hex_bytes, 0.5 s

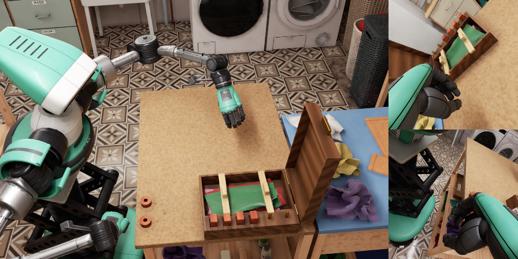R -305 1088 664, -20 98 2, 14 0 99, 26, tips 15 27 125, 21 67 126, 4 68 125, -13 67 121, -28 70 109. L 92 1029 1085, 25 97 -3, -10 6 99, 4, tips 15 -38 125, 21 -56 125, 4 -56 125, -12 -57 121, -27 -59 109. Base. Camera 1171, -3 70 72, 100 4 0

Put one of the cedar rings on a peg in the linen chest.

800800800800800800BAE8008008008008008008008008008008008008008008008055B682583380C8D5F598008008008008008008008008008008008008008008008008008E3
